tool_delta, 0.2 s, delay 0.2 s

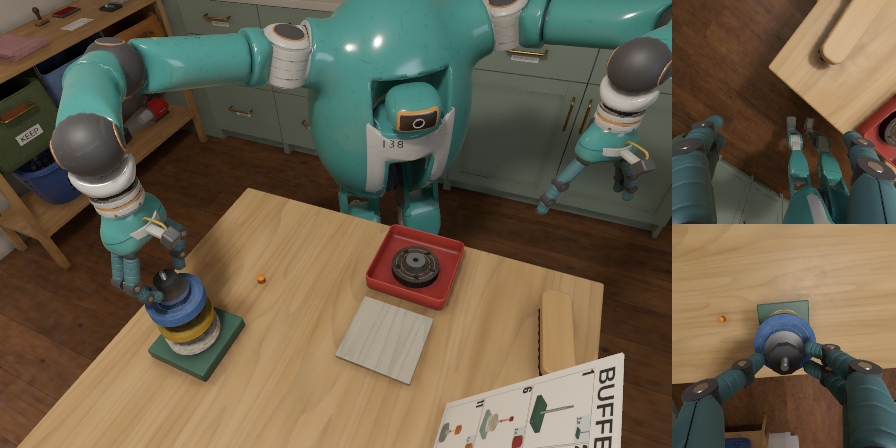R -296 506 416, 1 100 0, -46 0 -89, 42, tips 0 -30 145, 12 29 147, -12 29 147. L 380 540 569, 0 100 0, -98 0 -22, 126, tips 0 75 145, 12 -74 147, -12 -74 147. Base. Camera 690, -6 71 71, 100 8 0

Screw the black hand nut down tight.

R499500501500500442501t500501500i500500500m500500500 L500500500 B500500500
